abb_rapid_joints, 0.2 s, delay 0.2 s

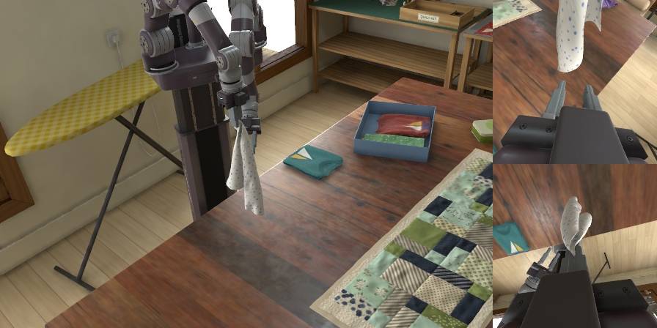R joints -14 20 38 76 0 44 -1, 477 -82 423, 1 1 -100, 26 -97 0, 4. L joints -33 55 60 93 -1 -80 -1, 342 5 208, 65 -44 -62, -56 -83 0, 34. Torso joints 988. Base. Camera 1784 -618 1214, -76 32 -56, 44 89 -9
T_ROB_R: MoveAbsJ [-14.4,20.5,38.1,76.2,0.2,44.5,-0.8], vmax, fine, tool0;
T_ROB_R: g_MoveTo 4.2;
T_ROB_L: MoveAbsJ [-32.6,55.3,60.4,92.9,-0.9,-80.3,-0.8], vmax, fine, tool0;
T_ROB_L: g_MoveTo 34.1;
Set_torso [988.0];
Set_base [0.0,0.0,0.0];

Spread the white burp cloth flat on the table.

T_ROB_R: MoveAbsJ [-14.3,21.3,37.5,75.4,0.1,45.1,9.4], vmax, fine, tool0;
T_ROB_R: g_MoveTo 0.0;
T_ROB_L: MoveAbsJ [-30.3,56.5,61.2,91.1,-4.4,-83.7,-2.9], vmax, fine, tool0;
Set_base [0.0,0.1,0.0];
